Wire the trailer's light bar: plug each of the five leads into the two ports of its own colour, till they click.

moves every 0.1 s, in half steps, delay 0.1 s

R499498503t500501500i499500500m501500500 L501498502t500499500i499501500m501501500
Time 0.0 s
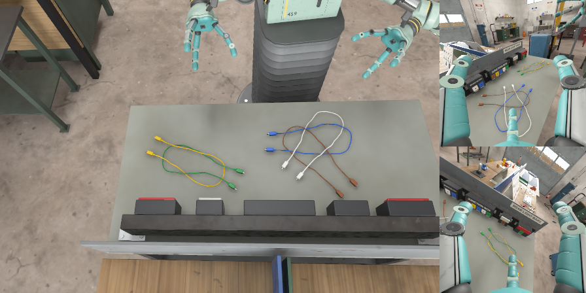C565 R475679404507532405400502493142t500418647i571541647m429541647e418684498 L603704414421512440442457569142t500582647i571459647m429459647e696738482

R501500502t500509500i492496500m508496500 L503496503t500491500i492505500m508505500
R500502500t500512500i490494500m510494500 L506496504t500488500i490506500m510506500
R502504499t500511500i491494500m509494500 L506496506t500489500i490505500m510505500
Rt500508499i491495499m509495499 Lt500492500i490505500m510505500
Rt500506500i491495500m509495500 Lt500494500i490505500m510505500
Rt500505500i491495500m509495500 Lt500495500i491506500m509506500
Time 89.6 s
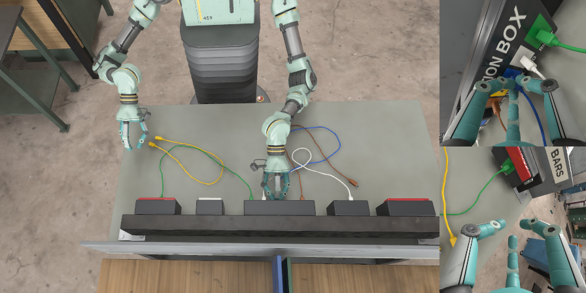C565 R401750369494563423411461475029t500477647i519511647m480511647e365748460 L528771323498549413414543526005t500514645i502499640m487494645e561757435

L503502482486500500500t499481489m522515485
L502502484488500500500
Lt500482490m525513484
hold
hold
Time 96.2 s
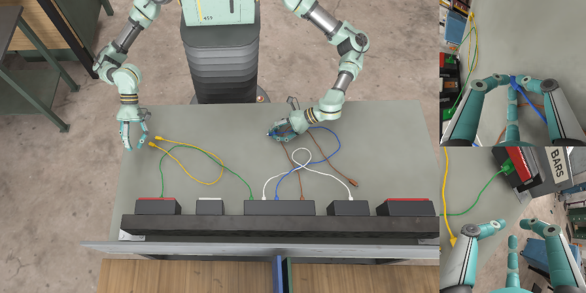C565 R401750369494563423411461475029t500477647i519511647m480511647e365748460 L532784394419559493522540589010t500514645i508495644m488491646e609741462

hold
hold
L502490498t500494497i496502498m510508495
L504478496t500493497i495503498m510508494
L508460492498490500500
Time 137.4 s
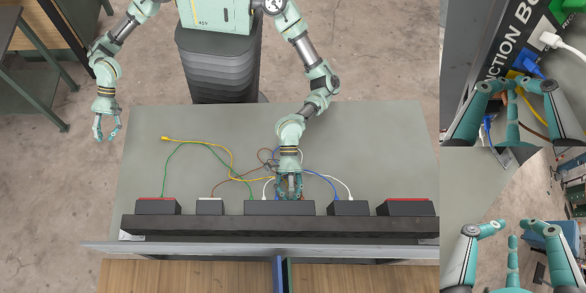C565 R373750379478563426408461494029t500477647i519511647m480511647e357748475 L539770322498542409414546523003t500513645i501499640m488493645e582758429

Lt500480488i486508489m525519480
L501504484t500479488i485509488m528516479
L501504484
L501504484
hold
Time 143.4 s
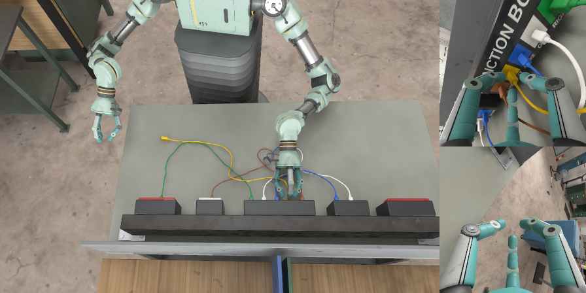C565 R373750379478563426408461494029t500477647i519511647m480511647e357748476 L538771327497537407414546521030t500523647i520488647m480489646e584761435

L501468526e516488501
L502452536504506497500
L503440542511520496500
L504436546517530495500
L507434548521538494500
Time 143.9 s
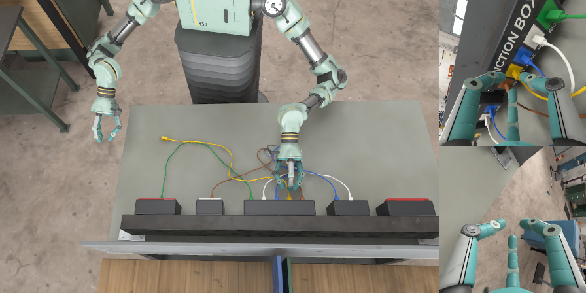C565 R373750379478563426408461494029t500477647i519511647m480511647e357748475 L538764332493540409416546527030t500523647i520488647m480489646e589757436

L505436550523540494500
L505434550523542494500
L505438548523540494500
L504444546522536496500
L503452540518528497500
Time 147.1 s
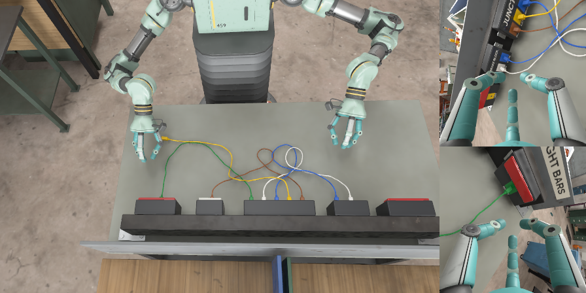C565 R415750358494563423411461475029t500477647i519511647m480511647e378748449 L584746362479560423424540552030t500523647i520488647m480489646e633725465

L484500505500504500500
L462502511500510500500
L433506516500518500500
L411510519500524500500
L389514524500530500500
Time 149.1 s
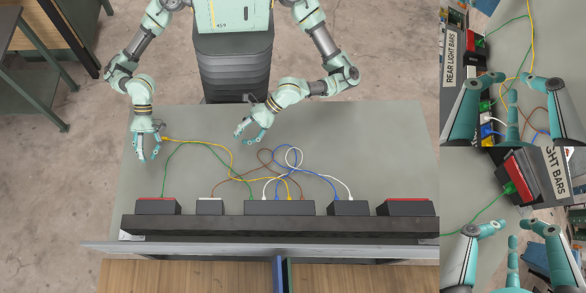C565 R415750358494563423411461475029t500477647i519511647m480511647e378748449 L496759379428560464487540591030t500523647i520488647m480489646e598749432

L363516527500540502500
L365516527500538502500
L363516529500538500500
L363518529498538500500
L363518529498538500500e375504469
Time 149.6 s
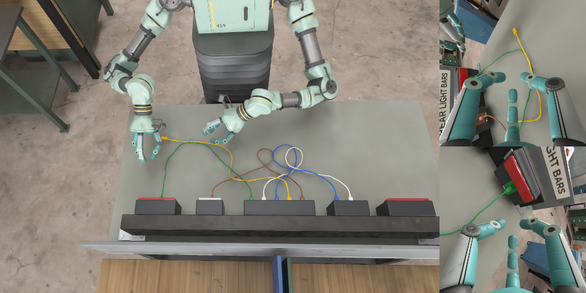C565 R415750358494563423411461475029t500477647i519511647m480511647e378748449 L468764385421559485512540591030t500523647i520488647m480489646e577752422

L365520527498538500500e371504477
L367528527500538500500
L371536525500538500500
L387546524500534502500
L407550521500530502500
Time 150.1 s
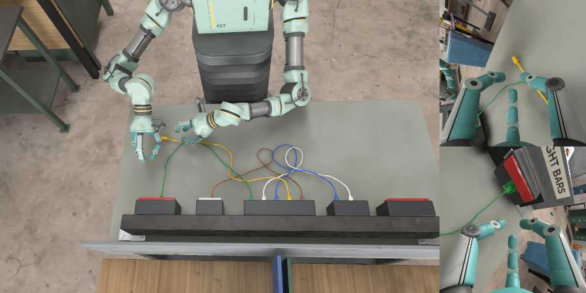C565 R415750358494563423411461475029t500477647i519511647m480511647e378748449 L440770390420559506536540584030t500523647i520488647m480489646e551752417

L437550516500522502500
L460540511498514500500
L480526505
hold
hold
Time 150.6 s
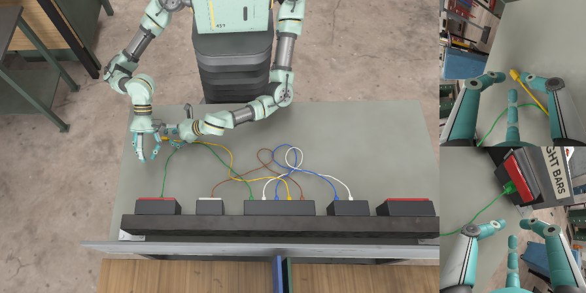C565 R415750358495563423411461475029t500477647i519511647m480511647e378748449 L429779393421559516546541579030t500523647i520488647m480489646e536753419

hold
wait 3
L506496504
hold
hold
hold
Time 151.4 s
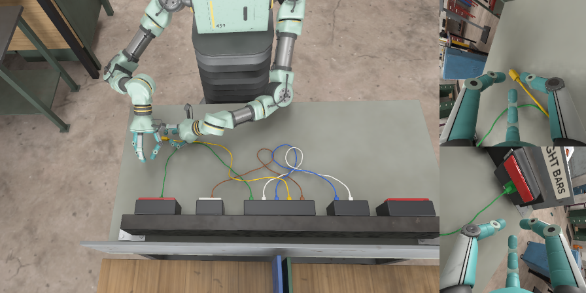C565 R415750358495563423411461475029t500477647i519511647m480511647e378748449 L429779393421559516546541579030t500523647i520488647m480489646e536754419

hold
L492500502500502500500
L480504501
L470510503502502502500
L466516503
L472520503
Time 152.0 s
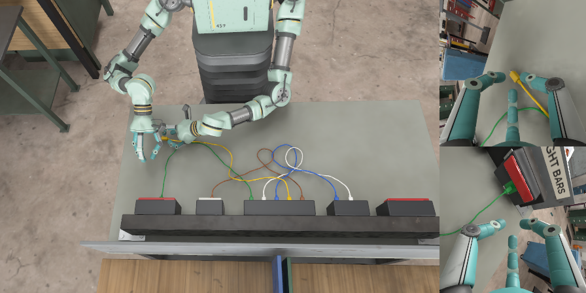C565 R415750358495563423411461475029t500477647i519511647m480511647e378748449 L426780393421559517547540579030t500523647i520488647m480489646e531753420

L480520503t500495500i496503500m503502500
L490518502t500488500i490506500m510506500
L498512502t500493500i494503500m506503500
L502508502t500496498i494504497m506503498
L502504502t500494496i492505495m508505495
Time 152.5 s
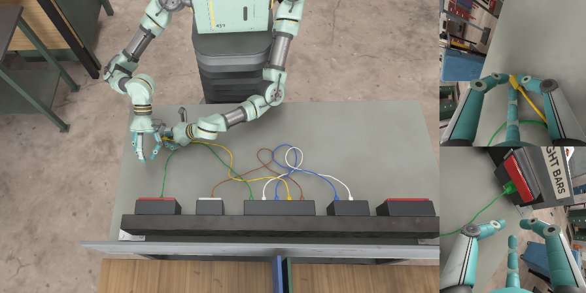C565 R415750358494563423411461475029t500477647i519511647m480511647e378748449 L422784393421558517547540579015t500515647i513492647m486491647e528754422

Lt500494497m507506496
hold
Lm505507497
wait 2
L504488502t500494497i496502498m508509495
L510474500t500493497m509510494
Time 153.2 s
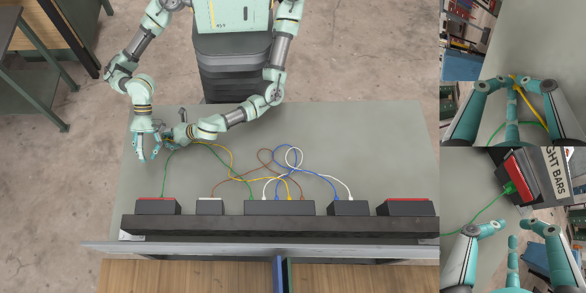C565 R415750358495563423411461475029t500477647i519511647m480511647e378748449 L422784393421558517547540579007t500513645i506497642m488491646e528754422

L518450499498494500500i496502498
L530428495500488500500m509510494
L554412490500480500500
L579406485500474502500
L605418478498470502500
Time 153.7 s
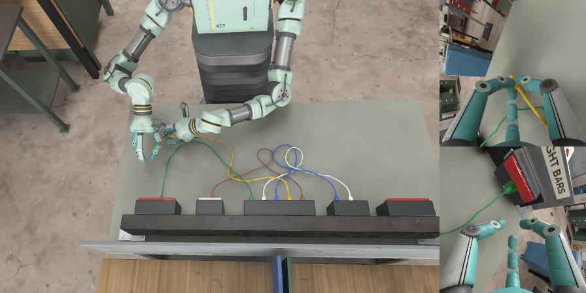C565 R415750358495563423411461475029t500477647i519511647m480511647e378748449 L429772391420559510539540583006t500514646i504498642m488492646e538751417

L623438474500468502500
L633460471500468502500t500492496m508511494e624506506
L639478469500468502500e623512518
L641490469500468502500e621516528
L643494469498468502500
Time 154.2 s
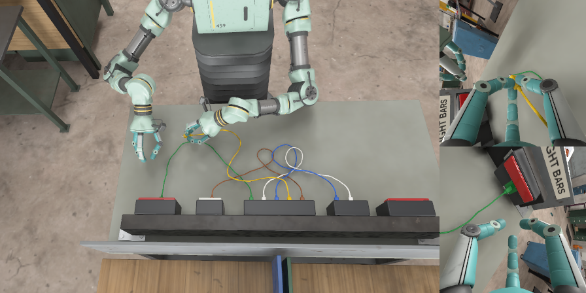C565 R415750358495563423411461475029t500477647i519511647m480511647e378748449 L455764384419558491519541589006t500514646i504498642m488492646e563752418

L641496469498468502500
L641496469500470502500
L641496469500470500500
L643496467500468500500
L643496467498468500500e598494554
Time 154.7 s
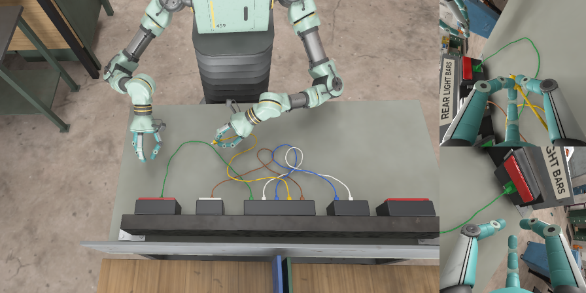C565 R415750358495563423411461475029t500477647i519511647m480511647e378748449 L484763376422557473499542591006t500514646i504498642m488492646e587752427

L641496467498468502500t500491496i498501499m507511494e592494557
L641496467498468502500e586492559
L641496467500468502500
L641496467500468500500
L639498469500468500500
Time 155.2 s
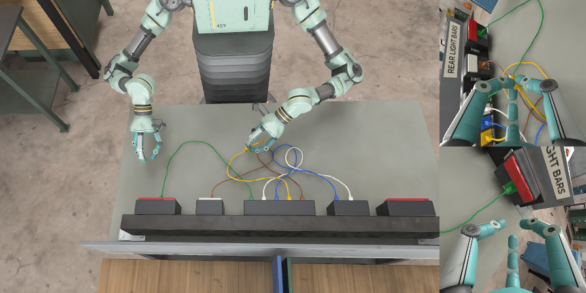C565 R415750358495563423411461475029t500477647i519511647m480511647e378748449 L509763370429556458480542589006t500514646i504498642m487493646e602751436

L639496467498468500500
L639498467498468502500
L641496467498468502500
L641496467498468500500
L641496467500466500500
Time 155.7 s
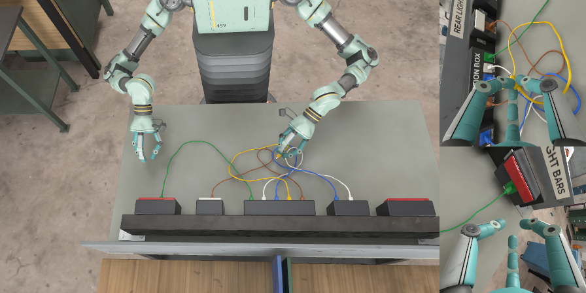C565 R415750358495563423411461475029t500477647i519511647m480511647e378748449 L541763361441555441459542581006t500514646i504498642m487493646e618744450

L639496465498466500500
L639498467500466500500e531480539
L637496467498468500500
L639496467498468502500i500501499m508511494
L639496467498468500500
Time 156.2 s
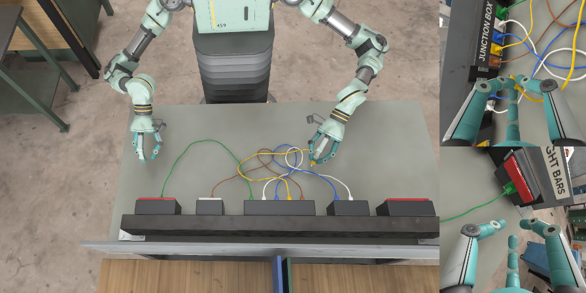C565 R415750358494563423411461475029t500477647i519511647m480511647e378748449 L569763354455555429442543570006t500514646i504498642m487493646e626739459

L639496465498468502500
L639494465500468500500
L637496467500468500500
L637494467500466500500
L637496467498466500500
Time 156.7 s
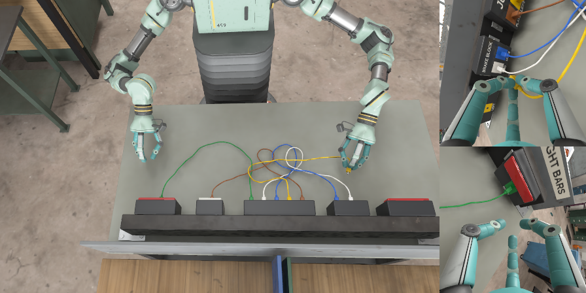C565 R415750358494563423411461475029t500477647i519511647m480511647e378748449 L598763346472554421428542555006t500514646i504498641m487493646e629735462

L637498465498466500500
L636504457498468500500
L626514450498468500500
L602528444500470500500i497501499m509509494
L576536441500474500500
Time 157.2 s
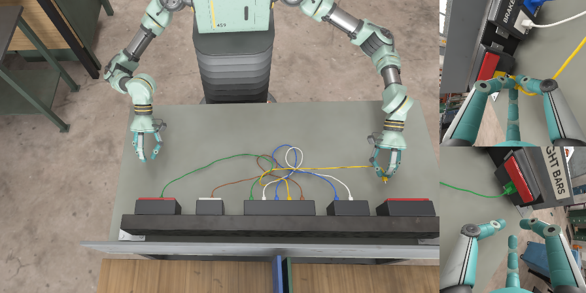C565 R415750358494563423411461475029t500477647i519511647m480511647e378748449 L622764338488553416418542539006t500514646i504499641m487494646e628735459

L546536450500482500500i499499500m509510494
L523530463498488500500
L509518478
L500508490i500501500
hold
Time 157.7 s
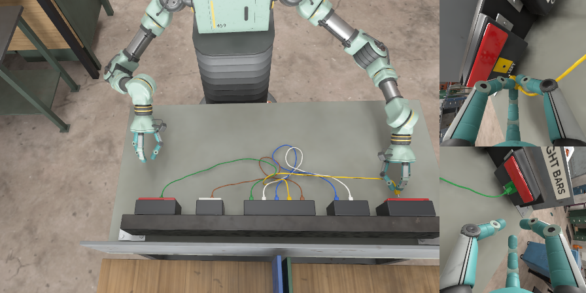C565 R415750358494563423411461475029t500477647i519511647m480511647e378748449 L631771329496553415414542530006t500515646i503498641m487494646e620739449

hold
Lm509509495
hold
hold
Li499502499
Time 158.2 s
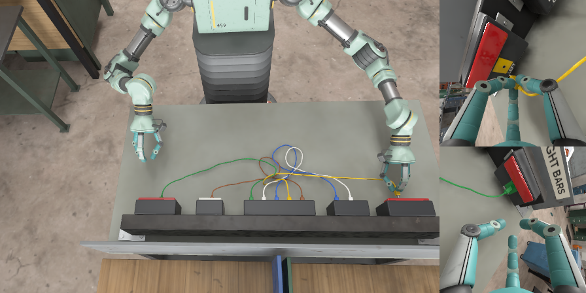C565 R415750358494563423411461475029t500477647i519511647m480511647e378748449 L631771328497553415414542530006t500514646i503499641m486494646e620739448

hold
L496496504
hold
hold
hold
L500494492502504500500
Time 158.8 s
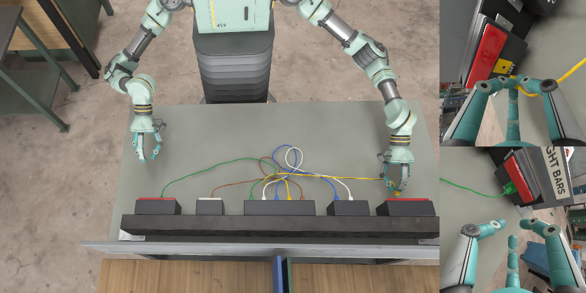C565 R415750358494563423411461475029t500477647i519511647m480511647e378748449 L630771329497553415414542530006t500515646i503499641m486494646e620739448

L501492482504508500500
L499492474504512500500
L497492474504512500500
L497492476502510500500
L497492482t499491496i499502499m509508495
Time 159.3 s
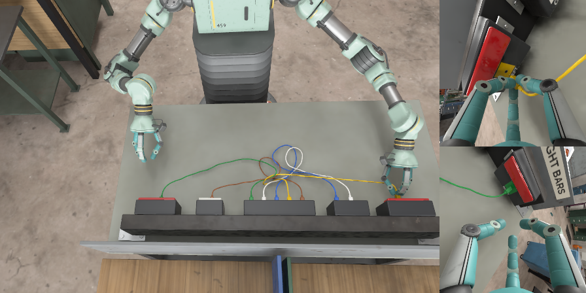C565 R415750358494563423411461475029t500477647i519511647m480511647e378748449 L630771324492555417416541536006t500515646i503499641m486494646e617737443

L497494482
L495496482
L495496486
hold
hold
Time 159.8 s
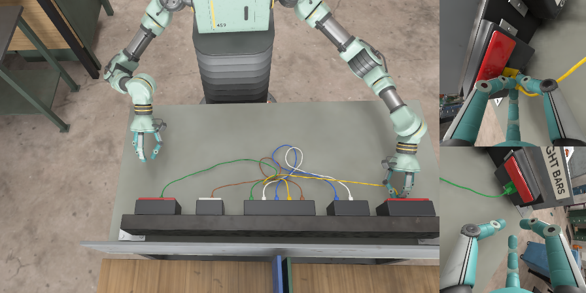C565 R415750358494563423411461475029t500477647i519511647m480511647e378748449 L630770321490555417417541537006t500515646i503500641m486494646e613736437

hold
L496498496
hold
hold
hold
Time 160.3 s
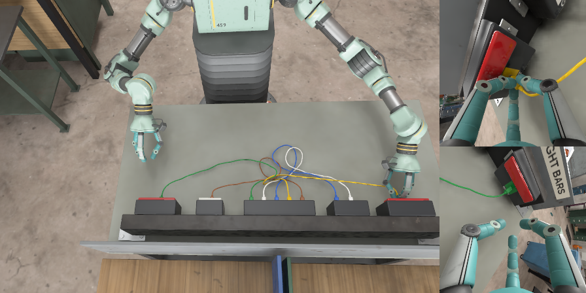C565 R415750358494563423411461475029t500477647i519511647m480511647e378748449 L630770321490555417417541537006t500515646i503500641m486494646e612735436

L494498494494500500500t499488494i496503497m512508493
L494500490490500500500t499482490i488507490m519513487
L493502486486500499500t499480488i486508488m522514485
L493500484484500499500t499480488
L493500484486500501500t499479488i487507490
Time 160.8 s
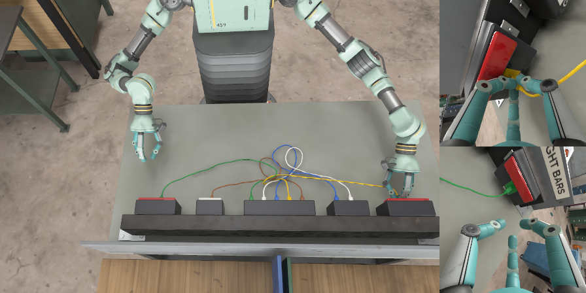C565 R415750358494563423411461475029t500477647i519511647m480511647e378748449 L630770320490551414417543535005t500515646i502502639m486495645e612737436

L493500484488500502500t499479489m522513486
L493500484t500479488i487504492m525511483
hold
L492500488496500500500
hold
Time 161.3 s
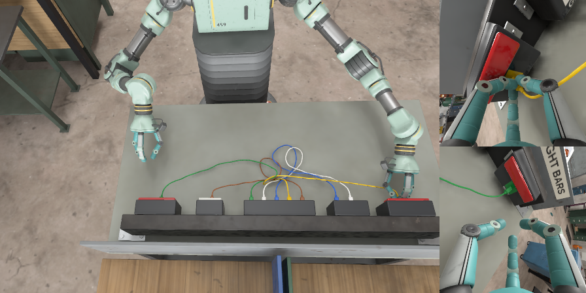C565 R415750358494563423411461475029t500477647i519511647m480511647e379748449 L630770319490547412417544533004t500514646i501502639m488494645e611738436

hold
hold
L494500496t500484492i492502496m519511488
L496500502t500487494i495501499m516509491
L498502504t500489495i498499500m513508493
L498500506t500490495i499499500m511507494
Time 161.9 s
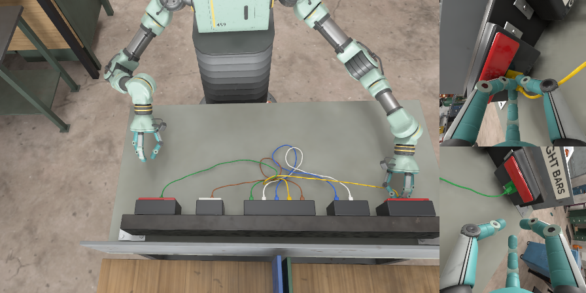C565 R415750358494563423411461475029t500477647i519511647m480511647e379748449 L630770319490546412417545533004t500514646i501501639m488493645e611739437

Lt500492496i500499501m510507495
L498500504t500493497m509506496
Li501500501m508506496
Lt500494497m507507496
hold
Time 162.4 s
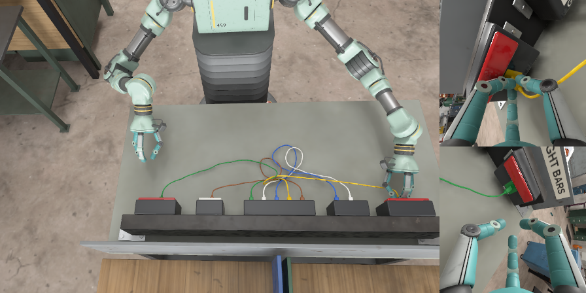C565 R415750358494563423411461475029t500477647i519511647m480511647e378748449 L630771319490546412417545532005t500514646i503499641m488492646e612739438

Lm506506496
L498498504t500497499m503503498
Lt500500501m500500501
L500496508t500502500i501499500m499499500
L500494510t500503500i503498500m498499500
L499484520t500504499i504498500m497499499
L499470536t500506500i509495502m494498500
L494454560502498500500t500505500i511493504
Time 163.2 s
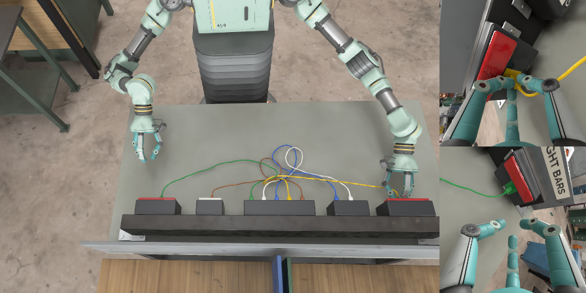C565 R415750357494563423411461475029t500477647i519511647m480511647e378748449 L630770321490546412417545532012t500518646i506497641m485490646e614740441

L487444586504494500500i511493504m496499501
L476438605508494498500t500506500i512492503m494497500
L466440619510496498500t500513500i516490502m488494500
L457444627510502498500m489494500
L453450630510510498500t500508500
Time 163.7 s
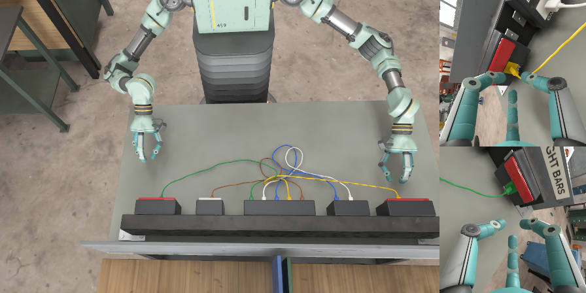C565 R415750358494563423411461475029t500477647i519511647m480511647e378748449 L628761336494549413416545531037t500528646i522487646m477486646e627735458

L451454630512520500500
L451456630512530500500
L453460626512538500500
L458464617512544498500
L462466603510544498500e512370552
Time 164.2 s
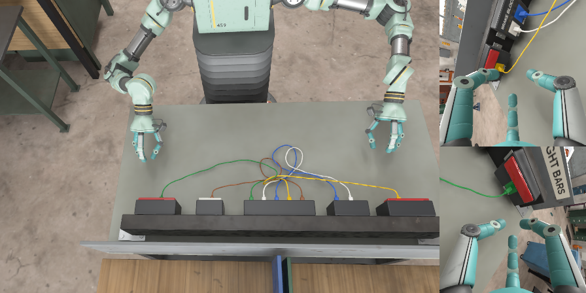C565 R415750358494563423411461475029t500477647i519511647m480511647e378748449 L618752364481556420423542548055t500536646i530482646m469482646e640706483

L469468587508542498500
L475470571506536500500
L482476555504528502500
L489482542502518502500
L493488526
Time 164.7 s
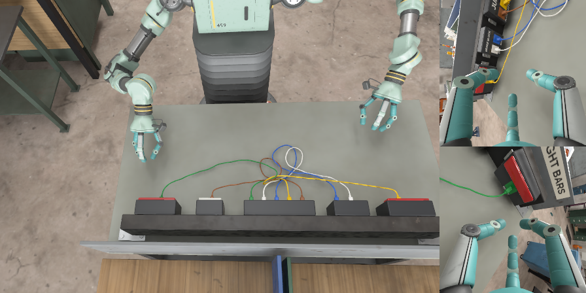C565 R415750358494563423411461475029t500477647i519511647m480511647e378748449 L612747379463561429437540567055t500536646i530482646m469482646e641692489

hold
hold
hold
hold
hold
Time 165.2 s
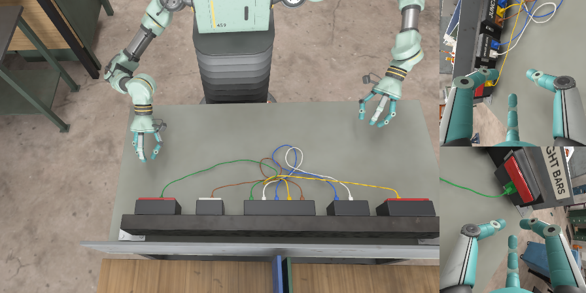C565 R415750358494563423411461475029t500477647i519511647m480511647e378748449 L611746382460560431440539570055t500536646i530482646m469482646e640690491

hold
hold
hold
hold
hold
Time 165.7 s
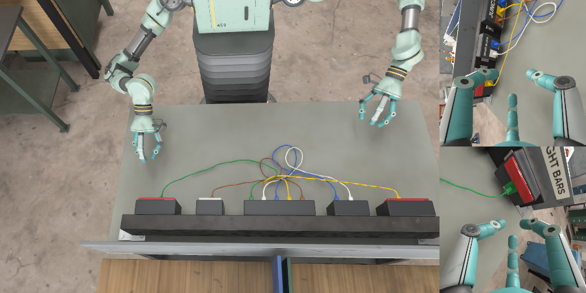C565 R415750358494563423411461475029t500477647i519511647m480511647e378748449 L611746382460560431440539570055t500536646i530482646m469482646e640690491

done
